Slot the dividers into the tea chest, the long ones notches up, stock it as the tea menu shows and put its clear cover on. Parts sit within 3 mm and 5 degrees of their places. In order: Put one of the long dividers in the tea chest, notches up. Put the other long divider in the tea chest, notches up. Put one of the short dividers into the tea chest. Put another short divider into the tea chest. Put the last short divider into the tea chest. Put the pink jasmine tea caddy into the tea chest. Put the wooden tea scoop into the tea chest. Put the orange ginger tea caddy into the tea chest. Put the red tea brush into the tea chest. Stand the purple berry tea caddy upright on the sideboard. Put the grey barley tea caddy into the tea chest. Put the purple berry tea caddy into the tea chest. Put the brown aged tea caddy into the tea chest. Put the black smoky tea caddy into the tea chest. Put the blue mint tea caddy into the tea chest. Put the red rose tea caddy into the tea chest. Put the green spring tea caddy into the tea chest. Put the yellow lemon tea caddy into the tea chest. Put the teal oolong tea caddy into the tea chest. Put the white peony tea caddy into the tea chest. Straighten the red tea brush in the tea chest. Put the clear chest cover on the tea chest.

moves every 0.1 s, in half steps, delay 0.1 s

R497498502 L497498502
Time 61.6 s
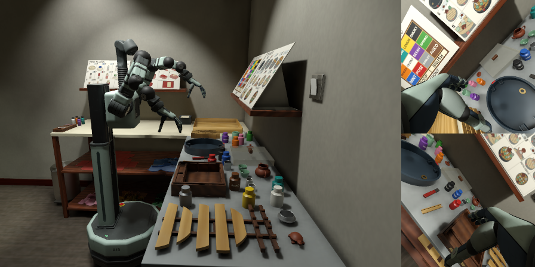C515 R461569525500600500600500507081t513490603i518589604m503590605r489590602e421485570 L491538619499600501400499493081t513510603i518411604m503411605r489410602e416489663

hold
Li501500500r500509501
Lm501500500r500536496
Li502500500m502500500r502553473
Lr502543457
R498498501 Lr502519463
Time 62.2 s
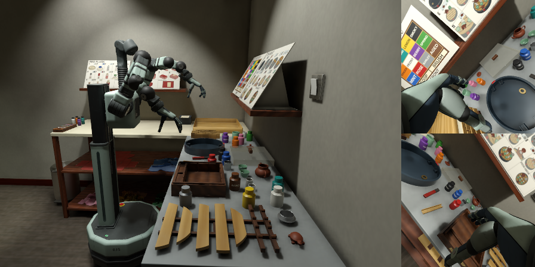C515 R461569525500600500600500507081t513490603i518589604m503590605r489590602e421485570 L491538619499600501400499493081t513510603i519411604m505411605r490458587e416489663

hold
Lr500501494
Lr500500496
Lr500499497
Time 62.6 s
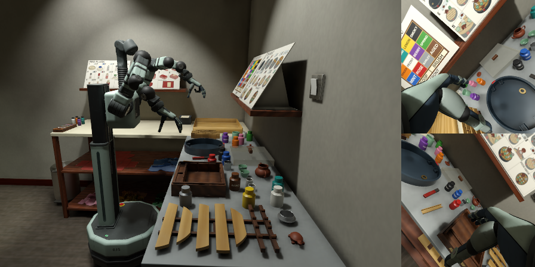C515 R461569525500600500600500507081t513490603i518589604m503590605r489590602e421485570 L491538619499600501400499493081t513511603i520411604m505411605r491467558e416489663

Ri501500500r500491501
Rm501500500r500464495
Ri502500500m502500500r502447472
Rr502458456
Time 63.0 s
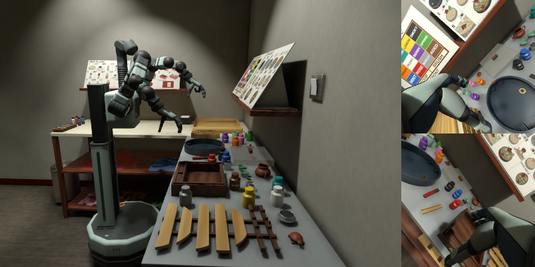C515 R461569525500600500600500507081t513490603i519589604m504590605r489564601e421485570 L491538619499600501400499493081t513511603i520411604m505411605r491466556e416489663

Rr502482465
Rr501497483
Rr500499494
Rr500500495
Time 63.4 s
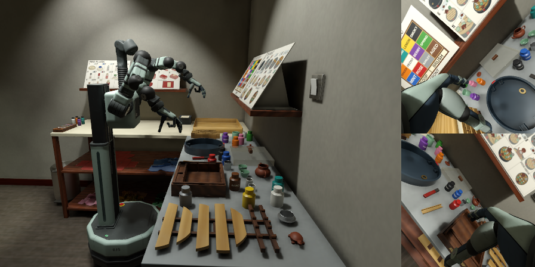C515 R461569525500600500600500507081t513489603i520589604m505590605r492534560e421485570 L491538619499600501400499493081t513511603i520411604m505411605r491466556e416489663

B504498502
B514491508
B528483515
B539478521
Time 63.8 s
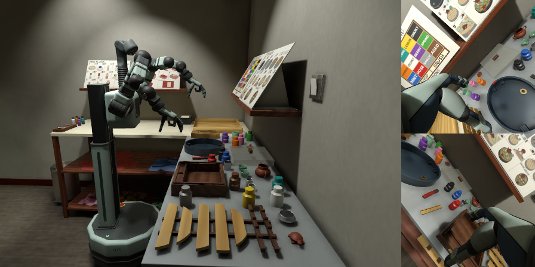C515 R465568525501600500600499509081t513489603i520589604m505590605r491534556e428485568 L494537619500600501400500492081t513511603i520411604m505411605r491466556e421489660

B544475524
B544475524
B538478520
B526485514
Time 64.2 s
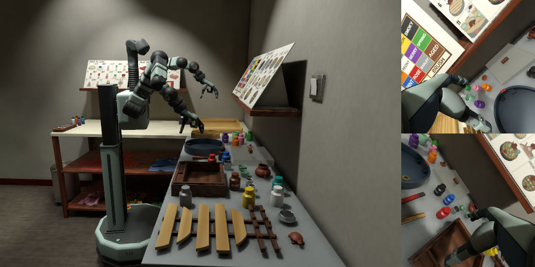C515 R494569522499600500599501516081t513489603i520589604m505590605r491534556e451485564 L516539618498600501401499485081t513511603i520411604m505411605r491466556e438489656

B512493507
hold
hold
hold
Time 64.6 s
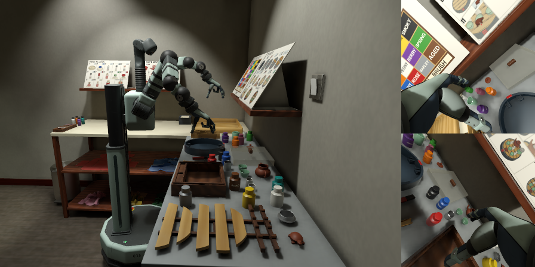C515 R499568523500600500598500518081t513489603i520589604m505590605r491534556e454484564 L519537619499600501401500483081t513511603i520411604m505411605r491466556e440488656

hold
hold
hold
hold
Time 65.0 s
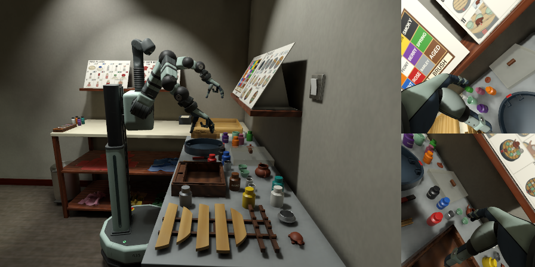C515 R500569522500600500598500518081t513489603i520589604m505590605r491534556e455485563 L521538619499600501401499483081t513511603i520411604m505411605r491466556e440489655

hold
hold
R500502517500496500500t500501500i500496501m500499500 L496492515
R503508540500490500500t500504501i500493501m500496500 L494488535
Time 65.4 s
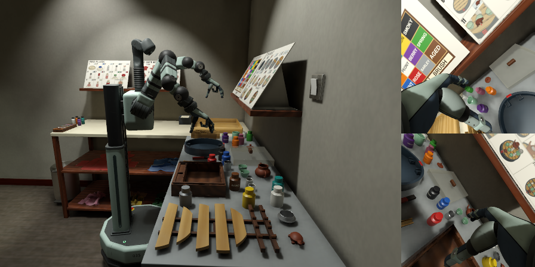C515 R499568523500600500598500518081t513489603i520589604m505590605r491534556e455485564 L520538619499600501401499483081t513511603i520411604m505411605r491466556e440488656

R504514572500482500500t500507501i500491501m500492500 L486486568
R502516596500478500500t500509501i500490500m500490500 L481490594
R503518608500476500500t500511500i500490500m500489500 L479494606
R504520609500474500500t500511500i500489500m500489500 L479498606
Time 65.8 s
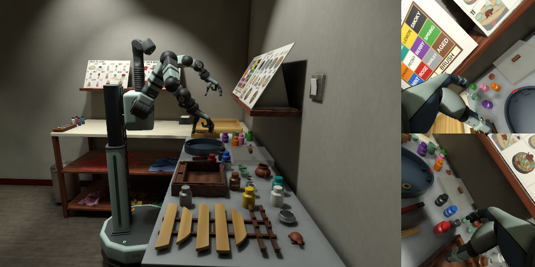C515 R501572539500600500595500531068t513498605i520577606m505580605r491534556e455486574 L517536635499600501401499483081t513511603i520411604m505411605r491466556e436484672

R506522608500472500500t500511500i500489500m500489500e509518563 L479500603
R505524606502472499500t500511500i500489500m500489500e500514557 L479500603
R505524606502474499500t500511500i500489500m500489500e486506545 L481498604
R505520606500474500500t500511500i500489500m500489500e477498530 L481500602
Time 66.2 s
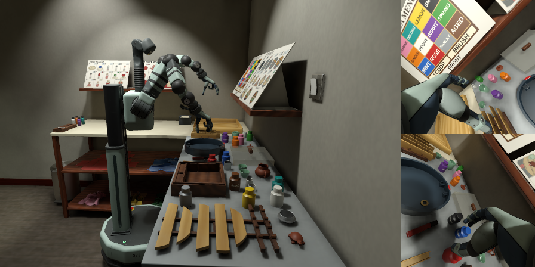C515 R502577562500600500587500550040t513512605i520563606m505566605r491534556e454488586 L513536657499600501401499483081t513511603i520411604m505411605r491466556e429484690

R504520609501474502500t500510500i500494500m500489500e476492518 L480500597
R506520608502474499500t500509500i500495500m500495500e480492507 L483504588
R505520606502472499500t500504500m500495500e488494501 L486510565
R506522605502472499500m500499500e498496494 L491512542
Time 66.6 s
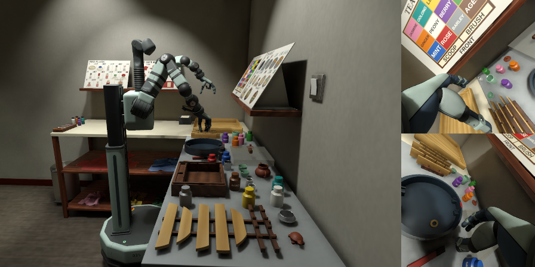C515 R504582586500600500575500566019t513523605i520554606m505555605r491534556e450486589 L510536677499600501401499483081t513511603i520411604m505411605r491466556e423486702

R506522605502474499500t500504499i500497499m500496499e507500490 L496508518
R506522605502474499500t500501500i500500499m500499500e516504488
R505520606500472500500t500501500e525510486
R505522606500472500500i500501500e535516486
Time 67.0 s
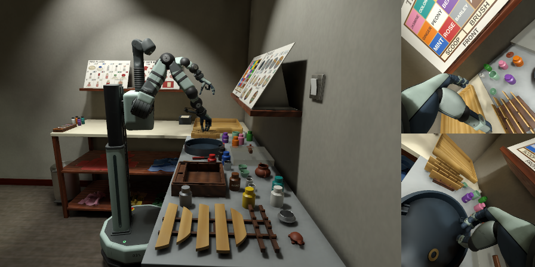C515 R506587609500600500560500580014t513526604i520552605m505552605r491534556e452487587 L509538681499600501401499483081t513511603i520411604m505411605r491466556e423487704

R505520606502474499500e541524492
R505520606503474500500e546532501
R505520606502474499500e545540517
R505522604502472499500e545546524
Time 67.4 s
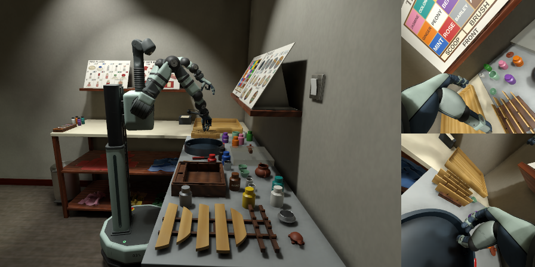C515 R508592632500600500543500590015t513525604i520552605m505553605r491534556e461493587 L509538681499600501401499483081t513511603i520411604m505411605r491466556e423487704

R505522604502472499500e546552525
R505522606502474499500e546558525
R505522606500474500500e544566529
R505522604500474500500e541574534
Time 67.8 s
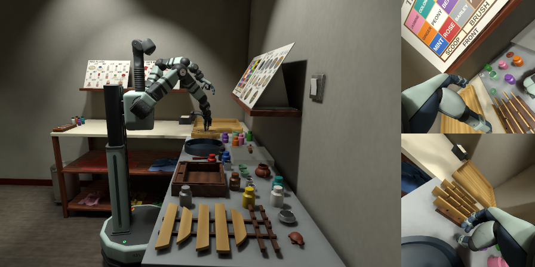C515 R509597655500600500524500597015t513525604i520552605m505553605r491534556e471505593 L509538681499600501401499483081t513511603i520411604m505411605r491466556e423487704

R506522598502474499500e535580536
R505522591502478499500e529584538
R503522565502484499500e522572529
R502520539502490499500
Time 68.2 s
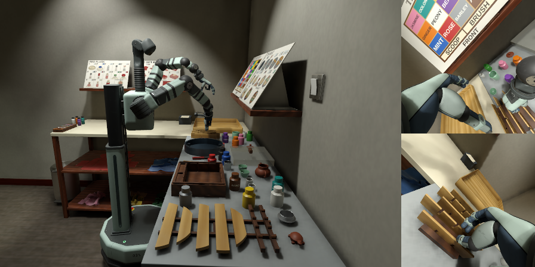C515 R511602676499600499506501600015t513525604i520552605m505553605r491534556e476521601 L509538681499600501401499483081t513511603i520411604m505411605r491466556e423487704

R499512516
hold
R499498498502500499500
hold
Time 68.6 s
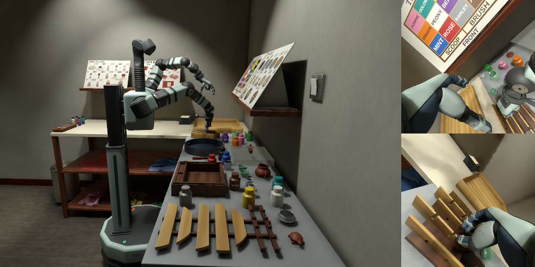C515 R511604680500600500503500600015t513525604i520552605m505553605r491534556e477525602 L509538681499600501401499483081t513511603i520411604m505411605r491466556e422487704

hold
hold
R496498495 L498498497
L496498495
R499496496
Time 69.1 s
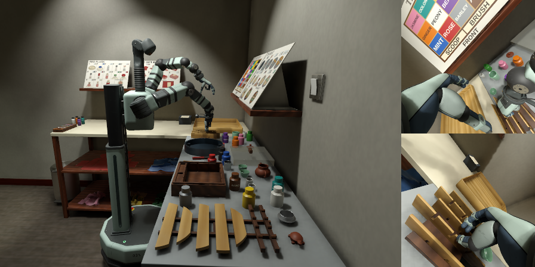C515 R511604679500600500503500600015t513525604i520552605m505553605r491534556e477524602 L509538681499600501401499483081t513511603i520411604m505411605r491466556e422487704

hold
hold
hold
R507510492
R513520488
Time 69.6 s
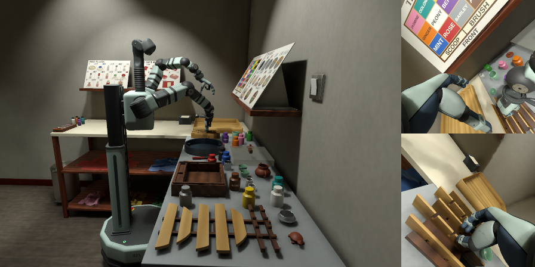C515 R512605679500600500503500600015t513525604i520552605m505553605r491534556e477525602 L509538681499600501401499483081t513511603i520411604m505411605r491466556e422487704

R512528489
R504530495
R498520497
R496506498 L496498498
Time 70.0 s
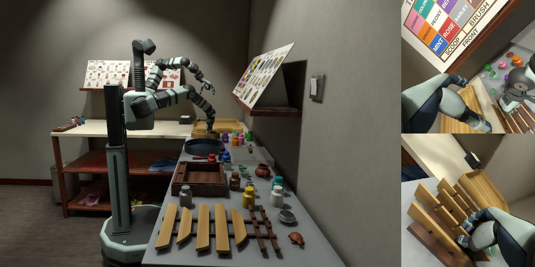C515 R514611678500600500503500600015t513525604i520552605m505553605r491534556e479529602 L509538681499600501401499483081t513511603i520411604m505411605r491466556e422487704

hold
hold
Rt500505500i498497500m499497500
Rt501509498i498494498m499494497
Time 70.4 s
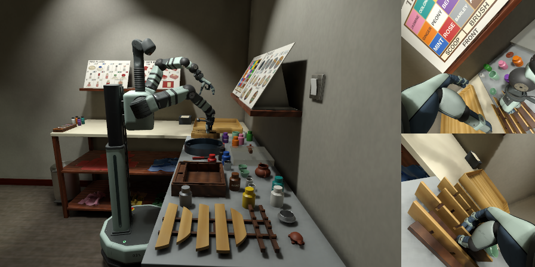C515 R514611678500600500503500600013t513526605i519552605m505552605r491534556e479529602 L509538681499600501401499483081t513511603i520411604m505411605r491466556e422487704

Rt501510498i499494498
Rt501510498i499494498m499494497
Rt501509498i499494498m499494497
Rt501511497
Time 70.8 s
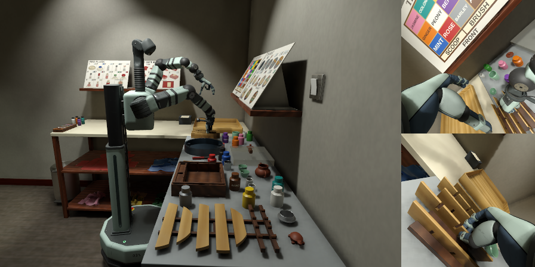C515 R514611678500600500503500600001t513533604i518547604m503547603r491534556e479529602 L509538681499600501401499483081t513511603i520411604m505411605r491466556e422487704

Rt501513495m500494497
hold
hold
R499478498 L499506498500506500500t500497501i500506501m500503500
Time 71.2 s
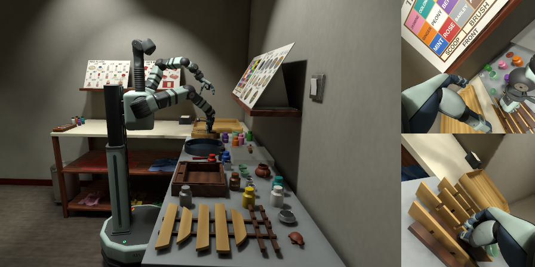C515 R514611678500600500503500600000t513534604i517547604m502547603r491534556e479529602 L509538681499600501401499483081t513511603i520411604m505411605r491466556e422487704

R500456497 L498516501500514500500t500493501i500510501m500507500
R500436497 L499528506502524499500t500490501i500511500m500510500
R498424497 L500538507500532497500t500490500i500510500m500511500
R500418487500504500500 L500544507499536498500t500490500i500510500m500511500
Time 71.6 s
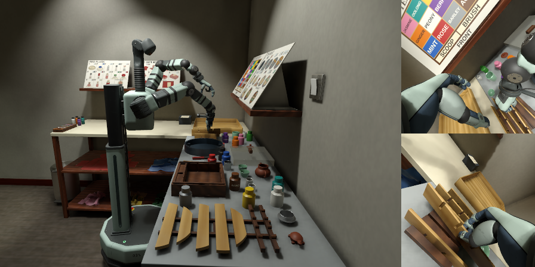C515 R514599678500600500503500600000t514534604i517548604m502546602r491534556e477521600 L510544682500600501400500500065t513500605i520424605m505421605r491466556e422491710

R504422472498512501500 L503544508500538500500t500490500i500511500m500511500
R510440450498522501500 L503544508500538500500t500489500i500511500m500511500
R513462430498532501500 L502542506500536500500t500488500i500511500m500511500
R515482419497536502500 L502544506500536500500t500489500i500511500m500511500
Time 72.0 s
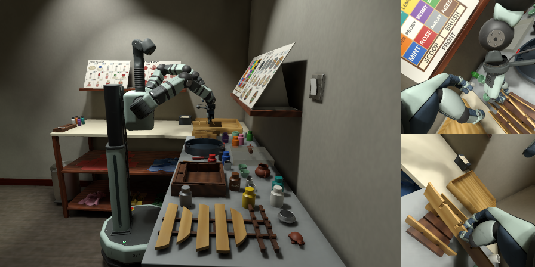C515 R516586668500600499519501598000t514534604i517548604m502546602r491534556e473509593 L510554684499600501404499527039t513488605i520438605m505435605r491466556e423497718

R515494419497536502500 L502544506502538499500t500490500i500505500m500511500e514538529
R514498422497536502500 L502544509499536498500t500490500i500505500m500505500e515536526
R514498422497538502500 L503544510499536498500t500497500i500504500m500505500e517530520
R515498419498538501500 L502542509500536500500t500496500e520526513
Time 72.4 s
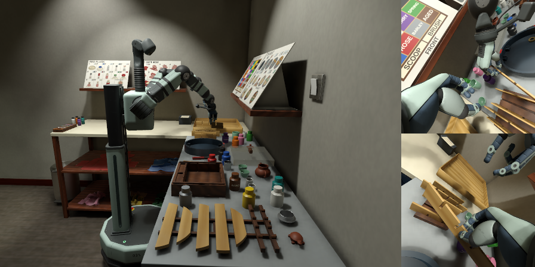C515 R519585652497600498545503589000t514534604i517548604m503546602r491534556e471501583 L511564686500600500415500553019t513477605i520446605m505444605r491466556e425504724

R513500418498536501500 L500542507500538500500t500497499m500503499r500500499
R515500419497536502500 L502542506500538500500t501492498i500504499m500504499r500500498
R516498421498536504500 L503544508500536500500t499500500i500501500m500501500r501500500
R514498422500536503500 L503544508502536499500t500497499i500502499m500502499r501500500
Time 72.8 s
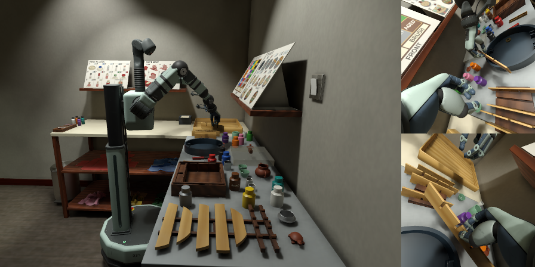C515 R522585635495600498568505573000t514534604i517548604m503546602r491534556e468496575 L512573688500600500433500574011t513472604i520449605m505448605r492466555e430509725

R512498426498534501500 L500544507502536499500t499502501i500498501m500499501r500500501
R509498441498526501500 L500544507500536500500t500501501
R507498462498518501500 L502544509500536500500m500499501
R503500480 L503544508500538500500
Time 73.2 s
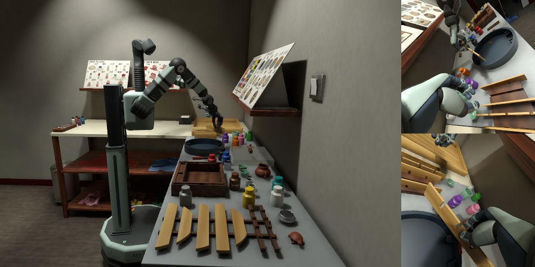C515 R525585622494600499581506558000t514534604i517548604m503546602r491534556e466493570 L513583690500600500456500590014t513474605i520447606m505447606r492466555e436513724

L503544508500538500500
R499498498500500500500 L502544506500536500500
L500544507500536500500
L500544507500536500500
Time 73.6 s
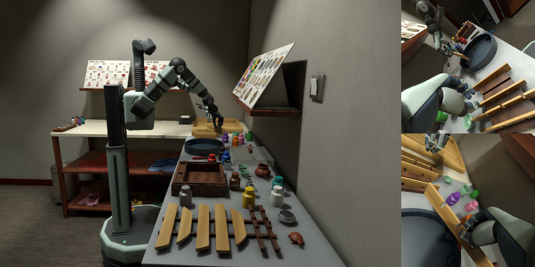C515 R525585622493600498582506557000t514534604i517548604m503546602r491534556e466493570 L514593692500600500483500598014t513474605i520447606m505447606r492466556e445518720

L500546507502534499500
L501542504502526499500
L501532502500516500500
L498516501
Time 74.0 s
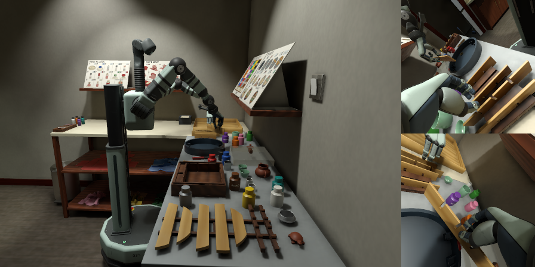C515 R525585622493600498582506557000t514534604i517548604m503546602r491534556e466493570 L514602694500600500502500600014t513474605i520447606m505447606r492466556e452523716

L497504500
hold
hold
L494508499
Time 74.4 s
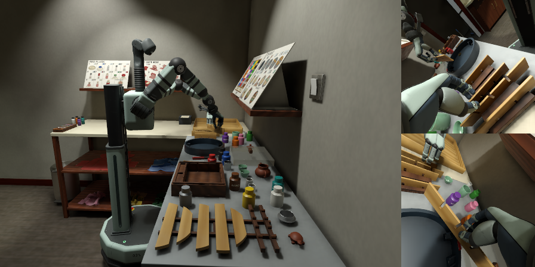C515 R525585622493600498582506557000t514534604i517548604m503546602r491534556e466493570 L514603694500600500503500600014t513474605i520447606m505447606r492466556e452524716

L491520502
L491532502
L490536500502502499500
L493534498
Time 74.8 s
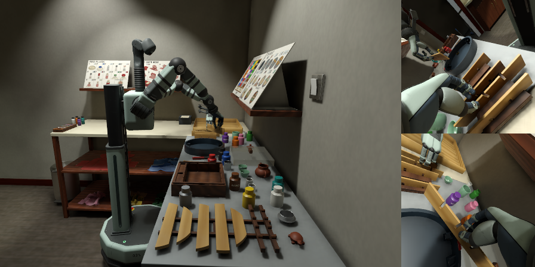C515 R525585622493600498582506557000t514534604i517548604m503546602r491534556e466493570 L513609695500600500503500600014t513474605i520447606m505447606r492466556e452526717

L496526498
L499514498
R499500498 L497514500501498502500m500498501
Li500500499m500497501
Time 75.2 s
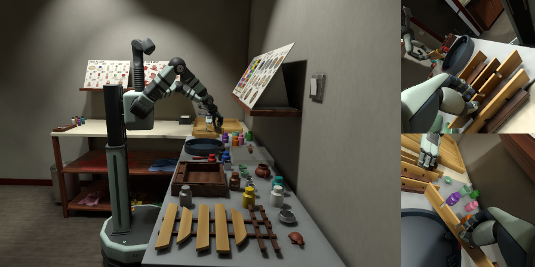C515 R525585622494600498582506557000t514534604i517548604m503546602r491534556e466493570 L513611694501600499504501600012t513474605i520447606m505450604r492466556e453528717

Lm500496502
Lt500493500i498503500m499501501
Lt501489497i498506498m499503500
L498512501t502488497m499501500
Lt502488496i499506498
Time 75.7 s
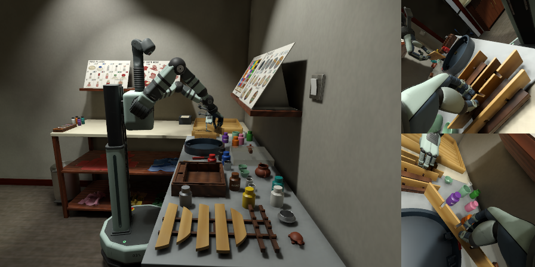C515 R525585622494600498582506557000t514534604i517548604m503546602r491534556e466493570 L512611694501600499504501600003t513467604i518452604m505452604r492466556e453528717

Lt502488495i500506497
Lt502487495i500506498
hold
Lt501490496i499507497m500503499
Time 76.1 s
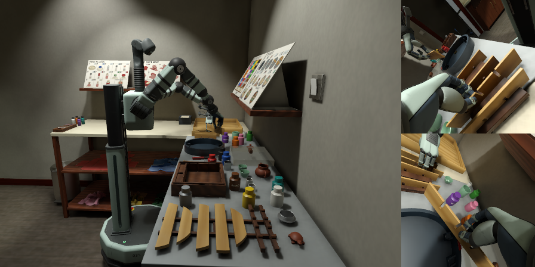C515 R525586622493600498582506557000t514534604i517548604m503546602r491534556e466493570 L513613695500600499503500600001t514464603i519451604m504450605r492466556e453529717

hold
hold
hold
hold
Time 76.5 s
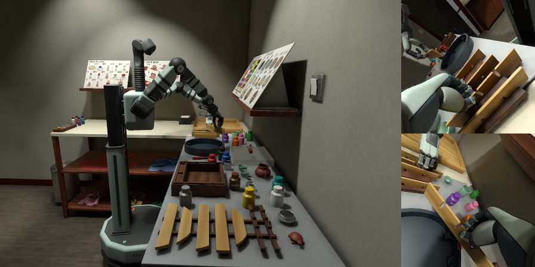C515 R525585622493600498582506557000t514534604i517548604m503546602r491534556e466493570 L513613695500600500503500600001t514463603i518451604m504450605r492466556e453528717

hold
R499482498 L499478498
R498462497 L498456497
R489442488 L496436498
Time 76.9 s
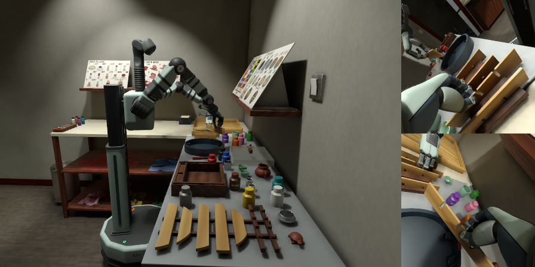C515 R525583622493600498582506557000t514534604i517548604m503546602r491534556e464492569 L513610695500600500503500600001t514463603i518451604m504450605r492466556e452526717

R475434476 L496424498
R457442459e455470453 L497416492500498500500
R445460446 L500418483500492500500
R435478436 L504432465500480500500
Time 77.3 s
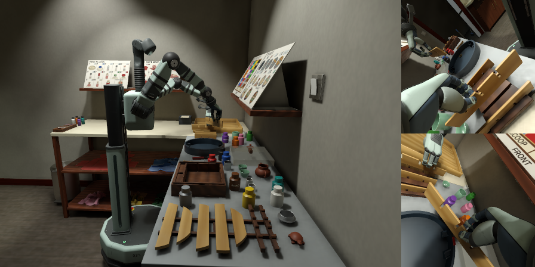C515 R518571616494600498582506557000t514534604i517548604m503546602r491534556e454485560 L513594694500600500502500600001t514463603i518451604m504450605r492466556e448517716

R431490431 L507452450500470500500e483484508
R431498434 L507474442500466500500e487496510
R437504439 L507490440500464500500e493502508
R452510456e476506448 L509496438498462501500
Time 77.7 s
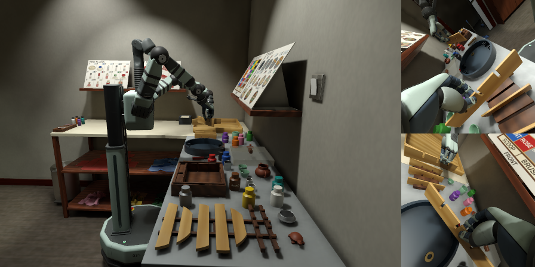C515 R504570602494600499582506557000t514534604i517548604m503546602r491534556e442482547 L514586683500600501480500598001t514463603i518451604m504450605r492466556e444514718

R470512473e498514454 L510498440498462501500
R486508485e505512474 L510500440500462500500
R495502494e505504494 L509500438500464500500
Re504500502 L507498440499464498500
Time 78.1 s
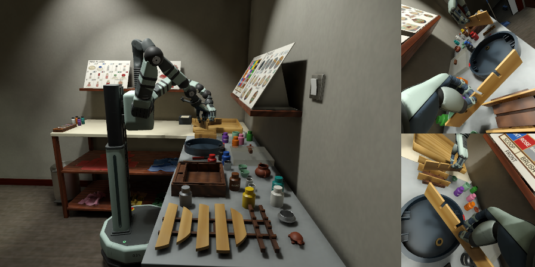C515 R499572597493600499582506557000t514534604i517548604m503546602r491534556e441483540 L517586670499600501453499588001t514463603i518451604m504450605r492466556e445514717

L506498441499462498500
L507498440500462500500
L509498438500464500500
L509498438500464500500
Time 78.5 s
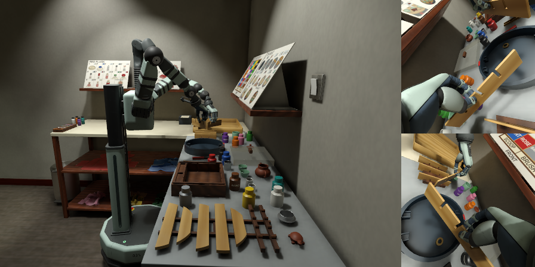C515 R499572597493600499582506557000t514534604i517548604m503546602r491534556e441483540 L519586658500600500430499572001t514463603i518451604m504450605r492466556e448512712

L507498440500464500500
L507498440499462498500
L506498441499462498500
L507498442500464500500
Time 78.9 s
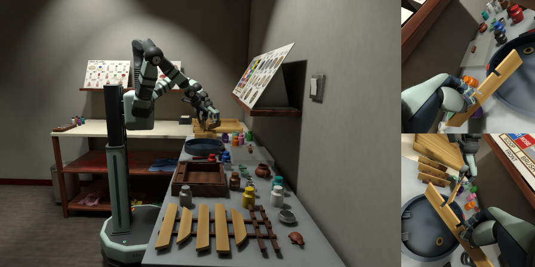C515 R499572597493600499582506557000t514534604i517548604m503546602r491534556e441483540 L521586645500600500413500550001t514463603i518451604m504450605r492466556e454509700

L508498444500466500500
L507498455500472500500
L503498470500480500500
L499498486
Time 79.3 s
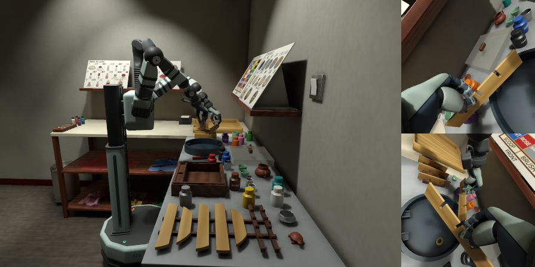C515 R499572596493600499582506557000t514534604i517548604m503546602r491534556e441483540 L523586634499600500404499529001t514463603i518451604m504450605r492466556e458507688

L498498497499498498500
hold
hold
hold
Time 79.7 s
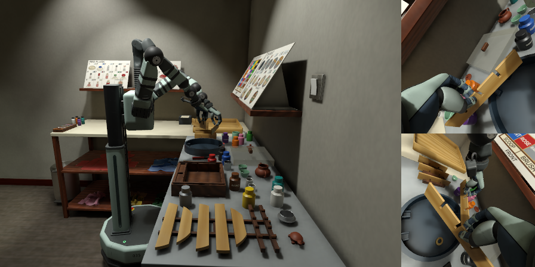C515 R499572597493600499582506557000t514534604i517548604m503546602r491534556e441483540 L523585633500600500404500527001t514463603i518451604m504450605r492466556e458507687

hold
R497500502 L497500502
L496500505
hold
hold
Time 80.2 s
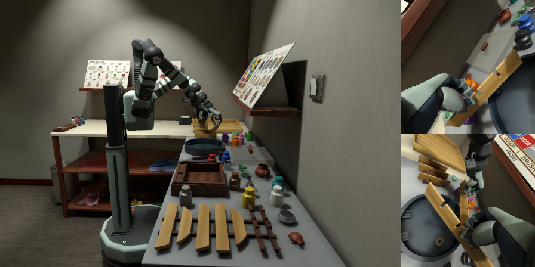C515 R499572597493600499582506557000t514534604i517548604m503546602r491534556e441483540 L523586633500600500404500527001t514463603i518451604m504450605r492466556e458507688

hold
hold
B499496499
B497488497
B495478494
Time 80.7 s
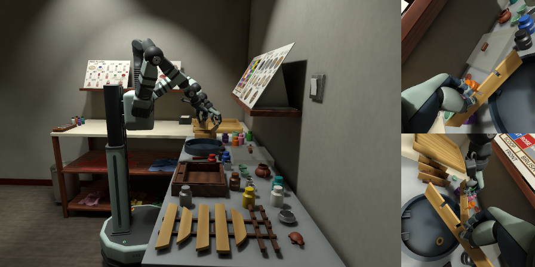C515 R499572595493600498582507557000t514534604i517548604m503546602r491534556e441483538 L523586632500600500404500527001t514463603i518451604m504450605r492466556e458507685

R497498492 B493470491
B491462489
B489455487
B488449486
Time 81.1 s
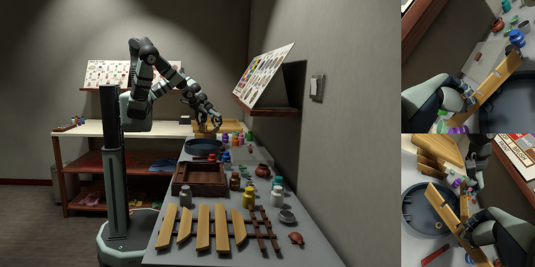C515 R497572575493600499584506554000t514534604i517548604m503546602r491534556e437483520 L522586610500600500405500530001t514463603i518451604m504450605r492466556e459507667

B486444484
B485440483
B484437482
B484436482
